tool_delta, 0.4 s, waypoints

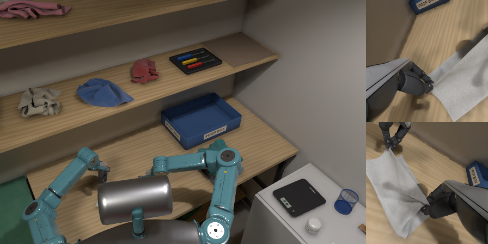R -102 1232 954, -5 96 -26, -27 24 93, 0, tips 15 46 123, 22 52 126, 4 44 124. L -327 1233 991, 0 96 -28, -13 -27 -95, 0, tips 15 -46 123, 22 -52 126, 4 -43 122. Base. Camera 1311, 3 65 76, 100 -4 0

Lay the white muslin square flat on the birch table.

R490521512507504494500t505529483i496473486m502491494 L501476511492500502500t504470483i497526487m501506496 B500500500
